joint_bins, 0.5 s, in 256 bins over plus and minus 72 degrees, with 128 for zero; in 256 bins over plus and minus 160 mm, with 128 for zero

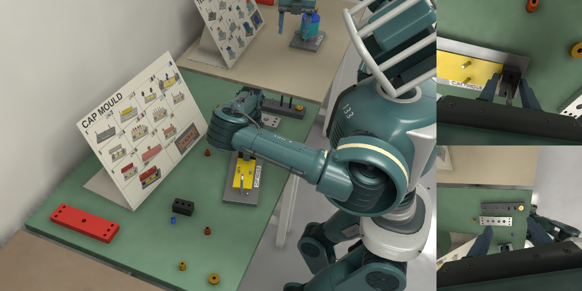R joints 131 72 -104 104 -71 111 -71, 379 -381 301, 0 0 -100, -97 -25 0, 70. L joints 98 3 -113 92 99 -67 100, 398 -52 41, -1 0 -100, 25 -97 0, 42. Torso joints 399. Base. Camera 61 967 1046, 29 -68 -68, -92 -40 1

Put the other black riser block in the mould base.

128 128 128 128 128 128 128 161 137 133 136 132 135 119 125 117 128 128 128 128
